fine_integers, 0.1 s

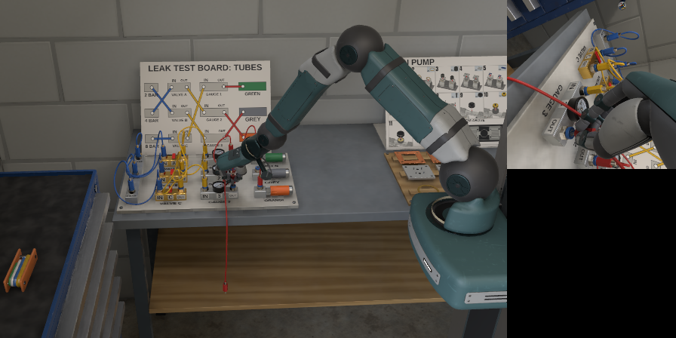R 526 -435 878, -8 -47 -88, 99 -17 0, 2, tips 15 37 124, 23 50 124, 7 59 125. Base. Camera 568 1035 1797, -6 -85 -52, -100 7 0
52626,-43540,87816,21221,17880,-5370,209,1474,3735,12377,2336,4993,12445,670,5897,12502,0,0,0

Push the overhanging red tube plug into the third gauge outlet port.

52534,-43580,87505,21232,17929,-5353,0,1874,6335,11277,2036,3893,11945,570,4497,11902,4,0,0
